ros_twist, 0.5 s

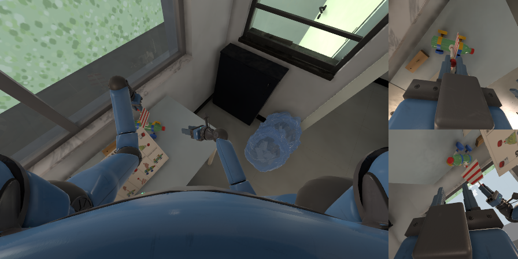R 490 33 212, 45 72 -53, -56 69 46, 44. L 604 311 269, 18 -2 -98, -11 -99 0, 16. Base. Camera 92 -2 942, 48 -1 -88, -2 -100 0

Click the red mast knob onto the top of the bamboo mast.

right_twist: {linear: {x: 0.000, y: 0.000, z: 0.000}, angular: {x: 0.00, y: 0.00, z: 0.00}}
right_gripper: {position: 0.044}
left_twist: {linear: {x: 0.000, y: 0.000, z: -0.009}, angular: {x: 0.00, y: 0.00, z: 0.00}}
left_gripper: {position: 0.000}
cmd_vel: {linear: {x: 0.000, y: 0.000}, angular: {z: 0.000}}
